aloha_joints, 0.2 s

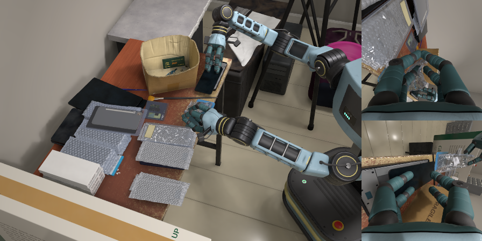R joints -1 68 40 87 109 -97 -52, 440 -478 43, 51 61 -60, 38 47 80, 31, tips 18 -24 131, 19 23 131, -19 23 131, -19 -24 131. L joints 88 -13 -66 40 -87 32 -30, 646 -247 103, 45 -85 -28, 3 -29 96, 0, tips 19 4 132, 19 -7 133, -19 -8 134, -19 9 132. Torso joints 367. Camera 990 575 1127, -23 -61 -76, -91 41 -5
[1.527, -0.222, -1.158, 0.691, -1.514, 0.555, -0.529, 0.00, 0.019, 0.004, 0.132, 0.019, -0.007, 0.133, -0.019, -0.008, 0.134, -0.019, 0.009, 0.132, -0.012, 1.182, 0.696, 1.517, 1.911, -1.690, -0.912, 0.28, 0.018, -0.024, 0.131, 0.019, 0.023, 0.131, -0.019, 0.023, 0.131, -0.019, -0.024, 0.131, 0.367]

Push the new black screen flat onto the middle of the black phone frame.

[1.528, -0.225, -1.157, 0.687, -1.513, 0.555, -0.532, 0.00, 0.019, -0.010, 0.125, 0.019, 0.015, 0.121, -0.019, 0.015, 0.121, -0.019, -0.012, 0.122, -0.013, 1.181, 0.694, 1.515, 1.911, -1.690, -0.913, 0.28, 0.018, -0.024, 0.131, 0.019, 0.023, 0.131, -0.019, 0.024, 0.131, -0.019, -0.032, 0.132, 0.367]
